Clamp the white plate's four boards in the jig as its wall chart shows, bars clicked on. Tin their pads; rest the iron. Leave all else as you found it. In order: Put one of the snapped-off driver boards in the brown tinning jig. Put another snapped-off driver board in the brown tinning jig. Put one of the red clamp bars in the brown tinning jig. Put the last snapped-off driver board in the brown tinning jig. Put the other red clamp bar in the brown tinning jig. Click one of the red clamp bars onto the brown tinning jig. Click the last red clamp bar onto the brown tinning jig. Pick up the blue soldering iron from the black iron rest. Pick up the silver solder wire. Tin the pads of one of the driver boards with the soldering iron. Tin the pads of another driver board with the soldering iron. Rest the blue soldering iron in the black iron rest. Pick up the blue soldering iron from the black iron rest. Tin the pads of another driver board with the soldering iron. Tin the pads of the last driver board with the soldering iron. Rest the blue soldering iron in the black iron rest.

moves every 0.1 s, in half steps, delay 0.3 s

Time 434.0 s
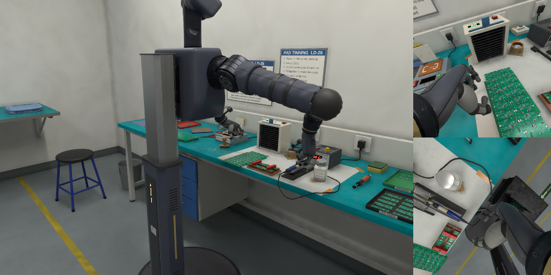C516 R596606555452565560540576449050t515515624i523579625m507579625r490540566l479539560e585534465 L544618658530591470430500429025t517481607i516425608m506457575r490460566l479461559e431577655

hold
hold
hold
hold
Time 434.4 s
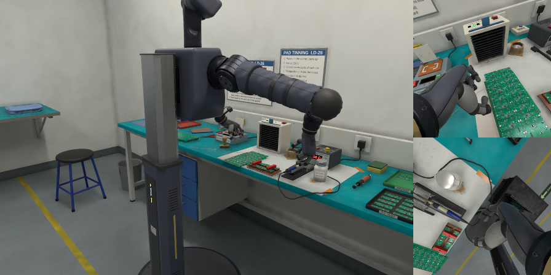C516 R596606555452565560540576449050t515515624i523579625m507579625r490540566l479539560e585534465 L544618658530591470430500429025t517481607i516425608m506457575r490460566l479461559e431577655

hold
hold
hold
hold
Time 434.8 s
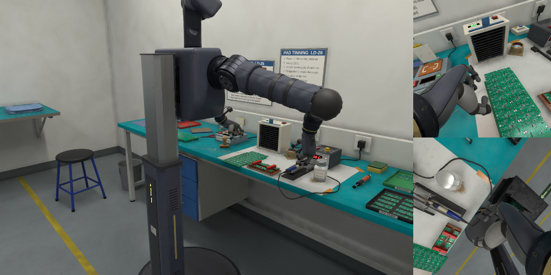C516 R596606555452565560540576449050t515515624i523579625m507579625r490540566l479539560e585534465 L544618658530591470430500429025t517481607i516425608m506457575r490460566l479461559e431577655

hold
hold
hold
hold
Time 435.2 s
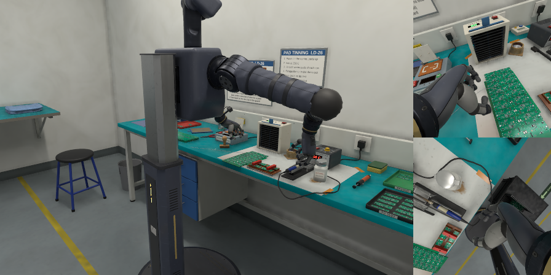C516 R596606555452565560540576449050t515515624i523579625m507579625r490540566l479539560e585534465 L544618658530591470430500429025t517481607i516425608m506457575r490460566l479461559e431577655

hold
hold
hold
hold
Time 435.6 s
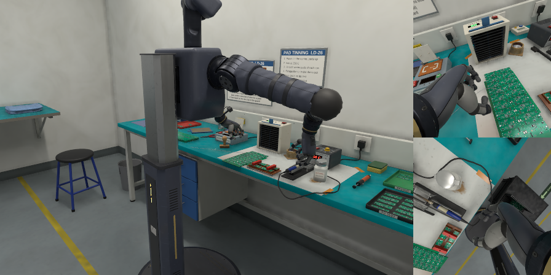C516 R596606555452565560540576449050t515515624i523579625m507579625r490540566l479539560e585534465 L544618658530591470430500429025t517481607i516425608m506457575r490460566l479461559e431577655

hold
hold
hold
hold
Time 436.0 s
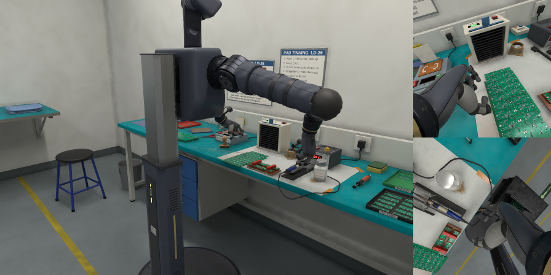C516 R596606555452565560540576449050t515515624i523579625m507579625r490540566l479539560e585534465 L544618658530591470430500429025t517481607i516425608m506457575r490460566l479461559e431577655

hold
hold
hold
hold
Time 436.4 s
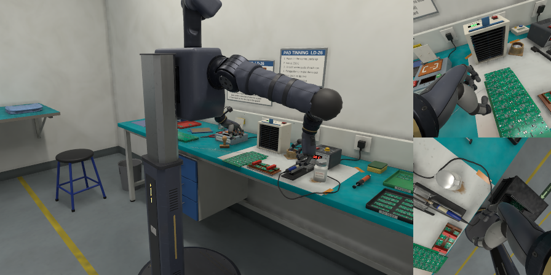C516 R596606555452565560540576449050t515515624i523579625m507579625r490540566l479539560e585534465 L544618658530591470430500429025t517481607i516425608m506457575r490460566l479461559e431577655

hold
hold
hold
hold
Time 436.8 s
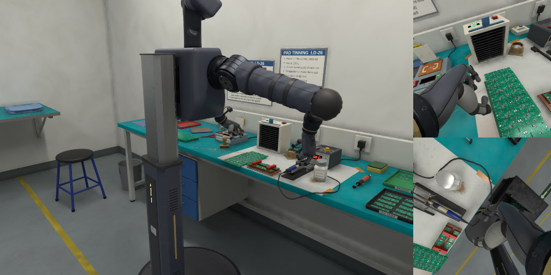C516 R596606555452565560540576449050t515515624i523579625m507579625r490540566l479539560e585534465 L544618658530591470430500429025t517481607i516425608m506457575r490460566l479461559e431577655

hold
hold
hold
hold
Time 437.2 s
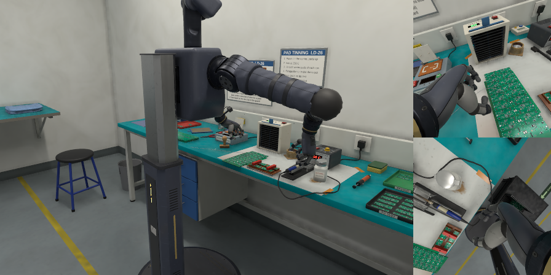C516 R596606555452565560540576449050t515515624i523579625m507579625r490540566l479539560e585534465 L544618658530591470430500429025t517481607i516425608m506457575r490460566l479461559e431577655

done
